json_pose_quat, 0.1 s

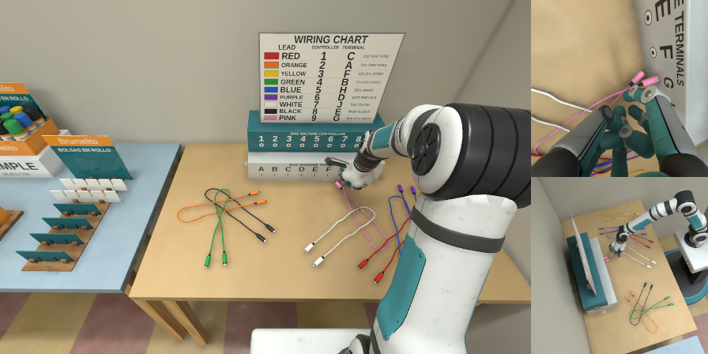R 620 -109 914, 29 0 -96, 29 -95 9, 18, tips 0 23 108, 21 -7 147, 13 18 146, 3 -4 127, 22 9 82. Base. Head 0 45. Camera 23 186 1557, 71 0 -71, 0 -100 0
{"arm": {"position": [0.620, -0.109, 0.914], "rotation": [0.025, 0.977, 0.153, 0.146], "gripper": 0.018, "thumb": [0.000, 0.023, 0.108], "index": [0.021, -0.007, 0.147], "middle": [0.013, 0.018, 0.146], "ring": [0.003, -0.004, 0.127], "little": [0.022, 0.009, 0.082]}, "base": [0.000, 0.000, 0.000], "head": [0.001, 0.785]}

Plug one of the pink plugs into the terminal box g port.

{"arm": {"position": [0.641, -0.109, 0.901], "rotation": [0.027, 0.975, 0.152, 0.158], "gripper": 0.027, "thumb": [0.000, 0.028, 0.100], "index": [0.021, -0.007, 0.146], "ring": [0.009, -0.012, 0.115], "little": [0.020, 0.007, 0.093]}}
